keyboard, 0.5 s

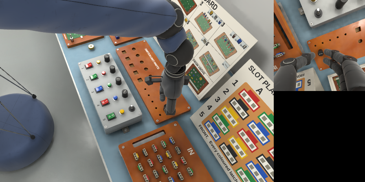R 114 708 426, 0 100 1, 0 -1 100, 25, tips 0 -25 176, 15 23 178, -15 23 178. Base. Camera 779, 1 83 56, 100 -1 0

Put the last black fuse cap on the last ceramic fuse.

> d2 f20 w1
